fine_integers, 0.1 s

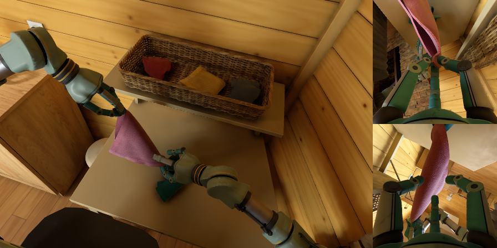R 452 -43 215, 31 82 -49, -94 34 -3, 49, tips 0 -33 146, 29 16 147, -28 16 147. L 469 100 392, 17 -59 -79, 94 33 -4, 1, tips 0 14 147, 5 -2 149, -5 -3 149. Base. Camera 118 -174 874, 60 13 -79, 29 -95 7
45184,-4269,21485,-12628,17573,7023,4946,0,-3282,14643,2855,1609,14675,-2822,1633,14684,46948,9990,39187,14697,21153,-5498,65,0,1371,14666,485,-238,14893,-521,-267,14906,0,0,0

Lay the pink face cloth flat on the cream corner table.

45538,-3815,23195,-12347,17347,7142,4976,0,-3258,14640,2901,1618,14707,-2858,1663,14694,47115,10540,40928,12660,22870,-5595,1940,0,-379,13772,-2115,1195,12876,2142,1183,12864,20,-2,-3
